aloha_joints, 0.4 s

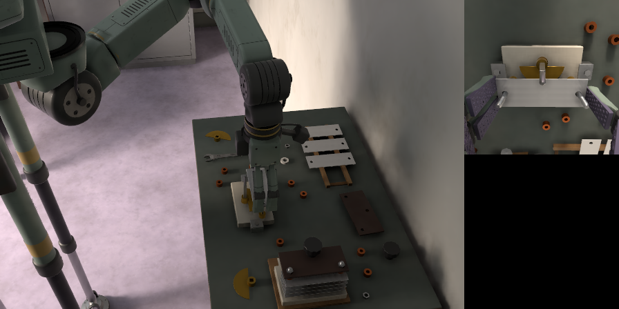R joints -29 107 86 125 73 84 -82, 539 -226 837, 0 0 -100, 25 97 0, 103. Torso joints 584. Base. Camera 260 -808 1528, 26 68 -69, 93 -36 -1
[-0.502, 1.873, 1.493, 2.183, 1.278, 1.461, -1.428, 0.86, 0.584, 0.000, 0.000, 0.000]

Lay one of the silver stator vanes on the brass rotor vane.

[-0.498, 1.862, 1.519, 2.191, 1.303, 1.444, -1.436, 0.83, 0.584, 0.000, 0.000, 0.000]
